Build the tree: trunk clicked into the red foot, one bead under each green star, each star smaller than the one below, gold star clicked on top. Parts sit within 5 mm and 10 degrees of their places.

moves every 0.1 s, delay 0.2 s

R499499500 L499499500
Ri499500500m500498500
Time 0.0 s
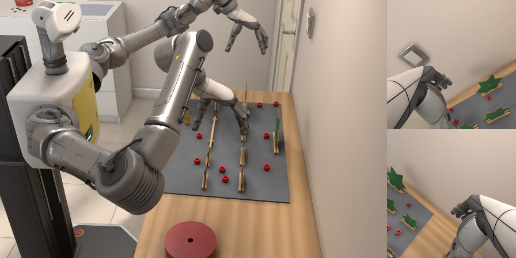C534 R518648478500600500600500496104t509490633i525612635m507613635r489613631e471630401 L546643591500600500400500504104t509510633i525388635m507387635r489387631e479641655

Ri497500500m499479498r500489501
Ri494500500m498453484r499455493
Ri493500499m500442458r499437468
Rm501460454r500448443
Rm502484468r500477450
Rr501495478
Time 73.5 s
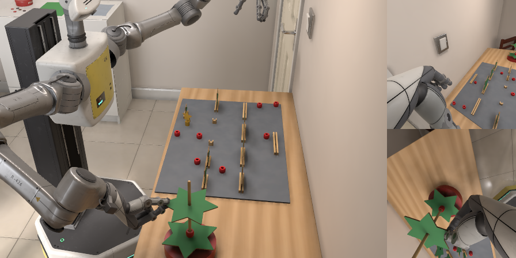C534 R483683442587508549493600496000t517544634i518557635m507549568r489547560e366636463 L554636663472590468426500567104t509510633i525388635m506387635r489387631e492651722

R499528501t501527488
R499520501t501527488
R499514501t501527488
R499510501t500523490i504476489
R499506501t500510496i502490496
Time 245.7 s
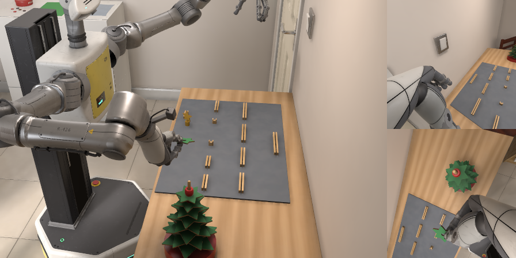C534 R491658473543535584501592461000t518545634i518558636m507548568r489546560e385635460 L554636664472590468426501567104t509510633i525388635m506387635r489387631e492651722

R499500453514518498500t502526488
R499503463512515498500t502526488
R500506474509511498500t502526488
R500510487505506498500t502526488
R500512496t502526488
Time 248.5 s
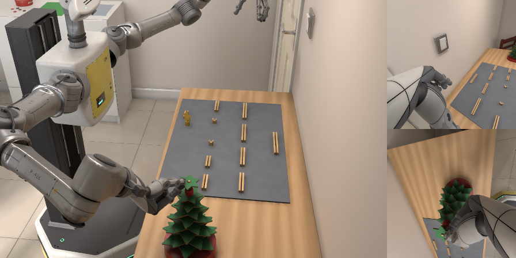C534 R493664439575508566494600495000t518545634i518558636m507548568r489546560e385638459 L554636663472590468426500567104t509510633i525388635m506387635r489387631e492651722

Rt502526488
Rt501526488
R499502502t501526488
R499507502t501526488
R499508502t501514495i503485494
R500505501t500501500i500500501
Rt500499500i500501500
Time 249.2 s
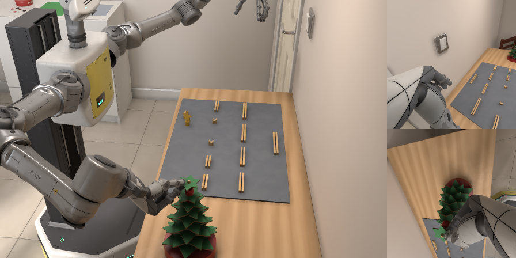C534 R493666439575508566494600495000t518545634i518558636m507548568r489546560e384638459 L554636663472590468426500567104t509510633i525388635m506387635r489387631e492651722

Ri499502500
Rt500501499
Ri499503500
Rt500498499i499508500m500500501r500500501
Rt499495499i498511500m500498504r500498505
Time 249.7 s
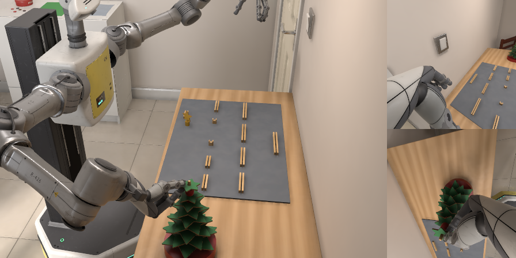C534 R493667439575507566495600495000t517541635i518557635m507548568r489546560e384639459 L554636663472590468426500567104t509510633i525388635m506387635r489387631e492651722

Rt499494499i498511501m500499508r500499506
Rt499497500i498510501m500500505r500499506
Ri499507501m500500503r500499506
Ri499504501m500500502
Rm500500502r500499503
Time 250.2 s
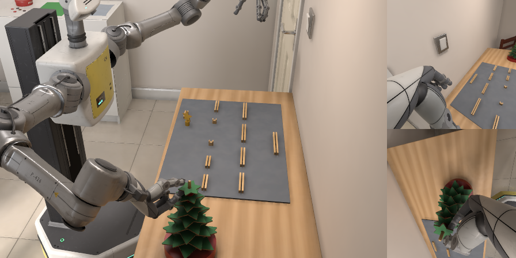C534 R493667439575508566494600495005t516536634i517567635m507547575r489545566e384639459 L554636663472590468426500567104t509510633i525388635m506387635r489387631e492651722

Ri500502501m500500502
Ri500501501m499500502r500500501
Ri500500501m499500502
Ri500499500m500500502
Rm500500502
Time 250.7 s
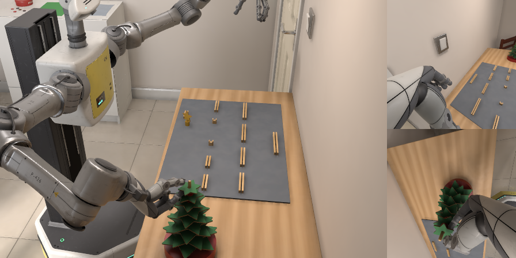C534 R493667439575508566494600495006t516536634i516569636m507547577r489543571e384639459 L554636663472590468426501567104t509510633i525388635m506387635r489387631e492651722

Ri500499500
Ri500499500
hold
Ri500499500
R497498500t500498500i500501499
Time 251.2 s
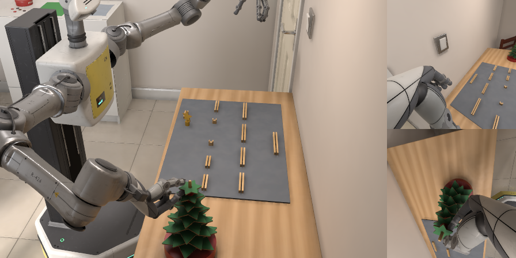C534 R493667439575508566494600495005t516536634i517567636m507547580r489544571e384639459 L554636663472590468426500567104t509510633i525388635m506387635r489387631e492651722

R491498497
R485497496
R483496500501499501500t500499500
R486496509502497503500
R492498521504494505500
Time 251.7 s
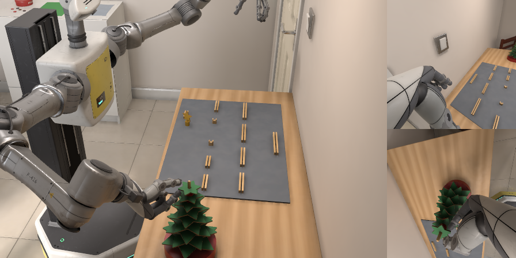C534 R490667438575508566494600495007t516534634i517567635m507547580r489544571e382638459 L555636663472590468426500567104t509510633i525388635m506387635r489387631e492651722

R498500531506492506500
R502502540508490507500
R503504547508488508500
R504507553506487509500
R506508558505486509500
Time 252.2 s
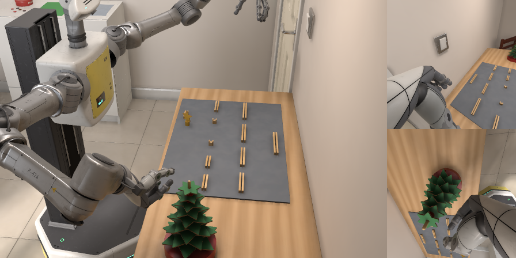C534 R486667450567508574485599503007t516534634i517568635m507547580r489544571e381638459 L555636663472590468426500567104t509510633i525388635m506387635r489387631e492651722

R507508560504486508500
R507509559502487507500
R506509558500488506500
R506509557498489505500e521500499
R507509558497489504500
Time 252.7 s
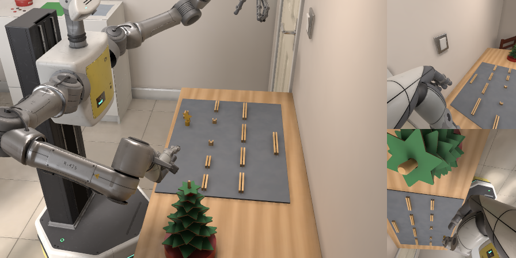C534 R488672481546510588469595505007t516534634i517568635m507547580r489544571e388639458 L555636663472590468426500567104t509510633i525388635m506387635r489387631e492651722

R507509560495490504500
R506511560493491504500
R506510559492491504500
R506510559490492504500e541497505
R506510560488493504500
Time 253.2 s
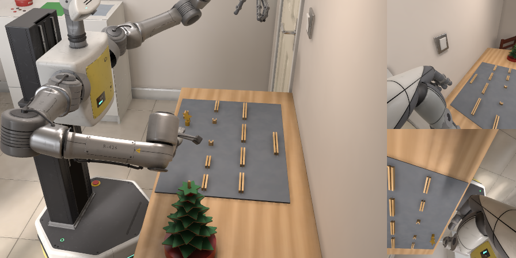C534 R491678512528520594461592492007t516534634i517568635m507547580r489544571e400639458 L555636664472590468426500567104t509510633i525388635m506387635r489387631e492651722

R505510561486494503500
R504511560484494503500
R504510559482495503500e560486525
R504510560480497504500e565480535
R503511560477498504500e569475547
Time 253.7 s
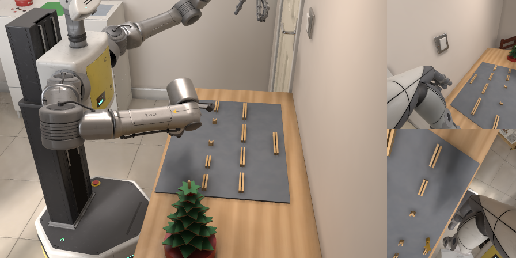C534 R493685545513544589458584465007t516534634i517568635m507547580r489544571e424637464 L555636664472590468426500567104t509510633i525388635m506387635r489387631e492651722

R502511558474499505500e570473560
R502510554472500505500e567472574
R502510550470502505500e560474584
R501509544470504505500e550479589
R500508538470505506500e540486589
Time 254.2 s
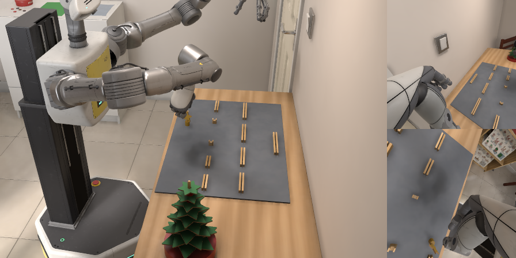C534 R494693575505579561454556432008t516534634i517568635m507547580r489544571e459623492 L555636664472590468426500567104t509510633i525388635m506387635r489387631e492651722

R499508530472505506500e530494583
R499507522476505505500
R499505513482505503500
R499503505489503502500
R498502501495501501500
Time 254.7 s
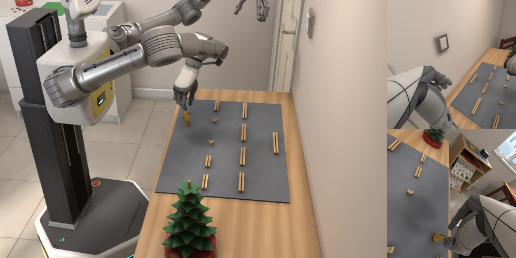C534 R495699592499599512444509418008t516534634i517568635m507547580r489544571e477617537 L555636664472590468426501567104t509510633i525388635m506387635r489387631e492651722

hold
R499499499
hold
hold
hold
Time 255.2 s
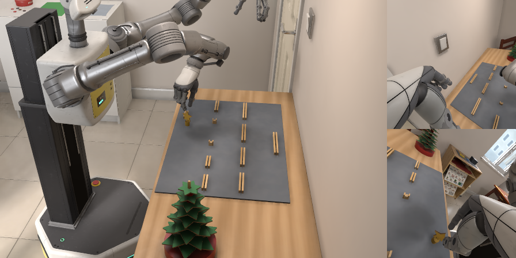C534 R494700593497600501441499419008t516534634i517568635m507547580r489544571e479618544 L555636664472590468426501567104t509510633i525388635m506387635r489387631e492651722

R499500498
R499500497
hold
hold
hold
R497507499
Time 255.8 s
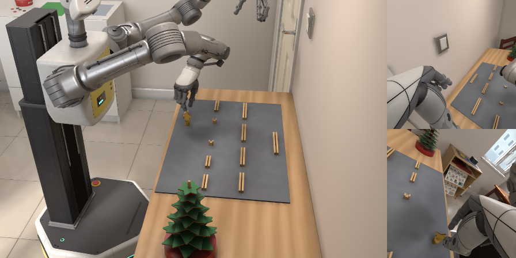C534 R495700593497600502442500419008t516534634i517568635m507547580r489544571e479618544 L555636664472590468426501567104t509510633i525388635m506387635r489387631e492651722

R497515498
R498519498
R498518498t500501500
R498513499t501504500i500497500
R498507500
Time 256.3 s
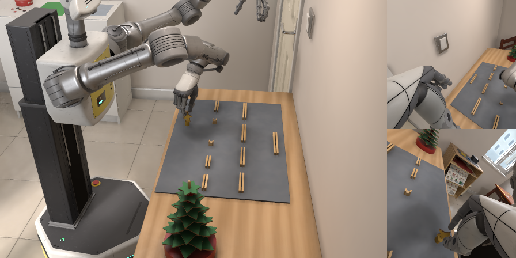C534 R494707592497600502442500419007t516534634i517568635m507547580r489544571e480621544 L555636664472590468426501567104t509510633i525388635m506387635r489387631e492651722

R499503500t501504500
Rt500504500i500497500
R499500499
Rt500503500i500497500
Rt500504500i500497500
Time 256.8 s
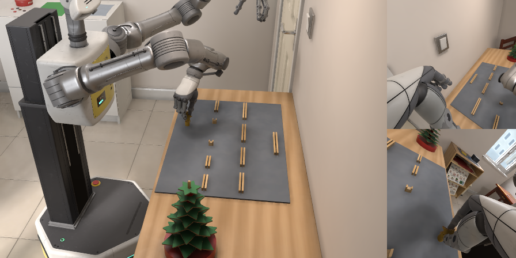C534 R494710592497600502442500419000t517539634i517564635m507547580r489544571e482623544 L555636664472590468426501567104t509510633i525388635m506387635r489387631e492651722

Ri500497500
Rt500504500i500497500
Ri500496500
Rt500506498i501494498
Rt502519492i504482492m500500497r500500497
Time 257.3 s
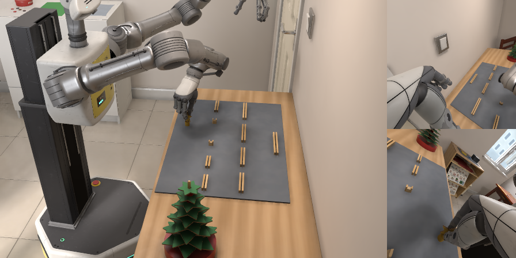C534 R494710592497600502442500419000t517543635i517560636m507547580r489544571e482623544 L555636664472590468426501567104t509510633i525388635m506387635r489387631e492651722

Rt504531484i506471484
Rt504532483i505469483m500500496r500500497
Rt504531484m500500497r500500497
R498498499t504531484i506469483m500500497r500500497
R498493497501497499500t504531484m500500497r500500497
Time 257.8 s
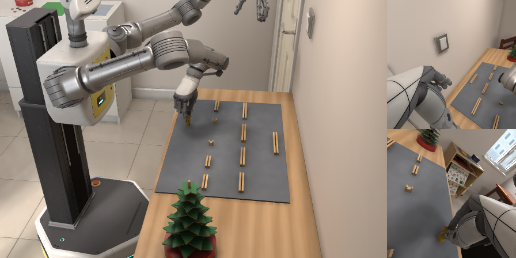C534 R494710592497600502442500419000t518546633i518558635m507547576r489544568e482623544 L555636664472590468426501567104t509510633i525388635m506387635r489387631e492651722

R499486494503494497500t504531484m500500497r500501497
R499480481507488494500t504531484m500500497r500501497
R499477466509483493500t504531484m500500497r500501497
R499474454509480492500t504531484m500500497e470475445
R500473446507480491500t504531484m500501497r500501498
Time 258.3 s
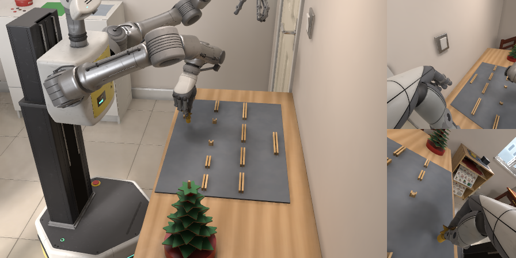C534 R494704587502600509453509412000t518546634i518558635m507547572r489545563e478618538 L555636664472590468426501567104t509510633i525388635m506387635r489387631e492651722

R500472443505481491500t504531484
R500473442504483492500t504531484m500501498r500502499
R500474442502484493500t504531484e451494444
R499475441500485493500t504531484e448497449
R499475442499486493500t504531484e447503453
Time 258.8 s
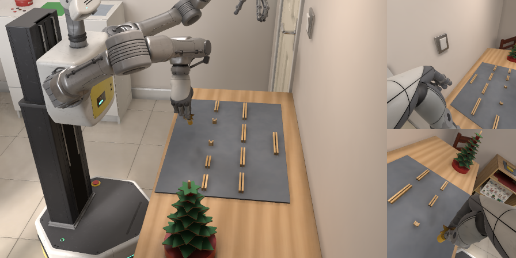C534 R496690558512596524489525404000t518546634i518558635m507549568r489547560e458608504 L555636664472590468426501567104t509510633i525388635m506387635r489387631e492651722

R500476442499486493500t504531484e446508457
R500476441498487494500t504531484e447511463
R499477441497488495500t504531484e448513468
R500477442496488495500t504531484e451515474
R500478442496488495500t504531484e454516479
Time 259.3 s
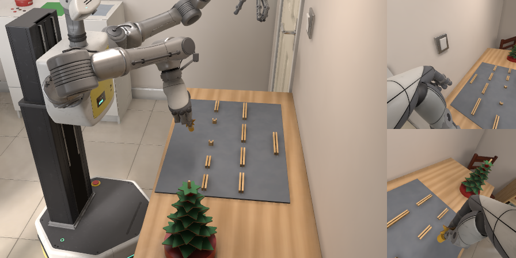C534 R497677527516595528518524405000t518546634i518558635m507549568r489547560e428610478 L555636664472590468426501567104t509510633i525388635m506387635r489387631e492651722

R499478442495488495500t504531484
R499478443494488496500t504531484
R499478443493489496500t504531484
R500479443493489497500t504531484
R499480443492488498500t504531484
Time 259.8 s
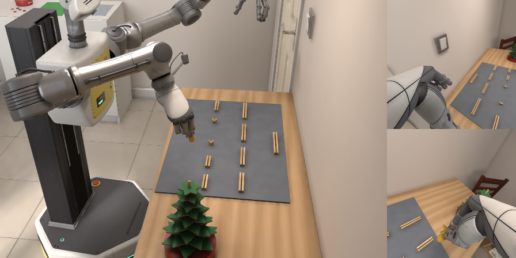C534 R498665496518595524542515410000t518546634i518558635m507549568r489547560e403619466 L554636664472590468426501567104t509510633i525388635m506387635r489387631e492651722

R499480444491488498500t504531484
R499480444490488498500t504531484
R499481444489487499500t504531484
R499482447487486501500t504531484
R500484451486487502500t504531484
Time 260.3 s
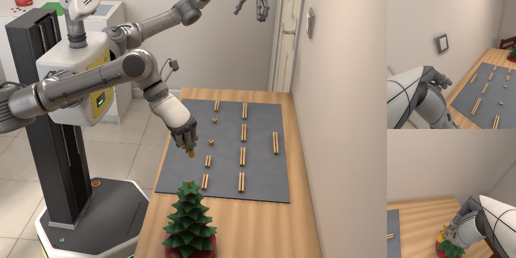C534 R498654464517598513562500422000t518546634i518558635m507549568r489547560e390626462 L554636664472590468426501567104t509510633i525388635m506387635r489387631e492651722

R500488460486488503500t504531484
R500493470487489504500t504531484e503496501
R500500484490492503500t504531484
R500505495494496501500t503531484
R499505499t503531484
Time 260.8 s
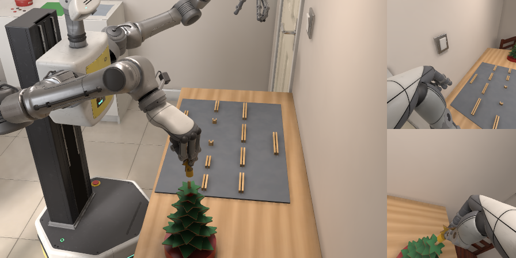C534 R498649441510599493579488440000t518546634i518558635m507549568r489547560e389627462 L555636663472590468426501567104t509510633i525388635m506387635r489387631e492651722

R499501500499499500500t503531484
Rt503531484
R499499502500500500500t503531484
Rt503531484
R500498503501500501500t503531484
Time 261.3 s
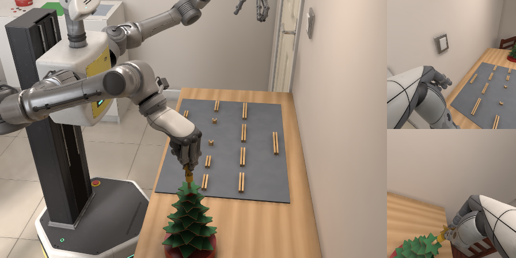C534 R498651440510599490581486443000t518546634i518558635m507549568r489547560e389627462 L554636664472590468426501567104t509510633i525388635m506387635r489387631e492651722

R500498504501500503500t503531484
R500500504t503531484
R500502502t503531484
Rt503531484
Rt503531484
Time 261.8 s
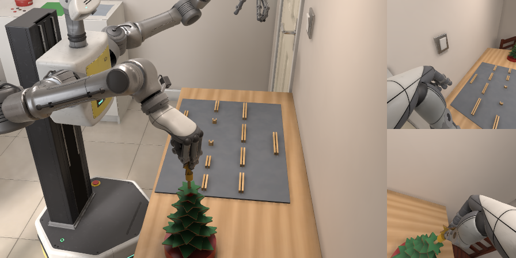C534 R498651441507599490581489443000t518546634i518558635m507549568r489547560e390626462 L555636664472590468426500567104t509510633i525388635m506387635r489387631e492651722

Rt503531484
Rt503531484
Rt503531484
Rt503531484
R498499502t503531484
Rt503531484
R499498502t503531484
Rt503531484
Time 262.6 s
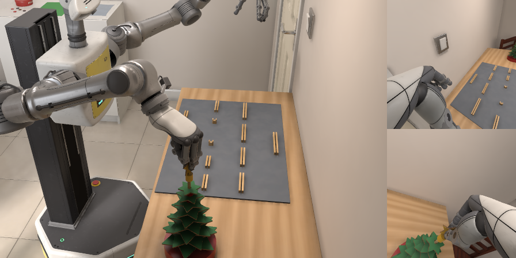C534 R498651442507599490581489443000t518546634i518558635m507549568r489547560e390626462 L555636664472590468426500567104t509510633i525388635m506387635r489387631e492651722

Rt503531484
Rt503531484
R499499500t503531484
R499500499t503531484
R499501499t503531484
R498502500t503531484
R498503501t503531484
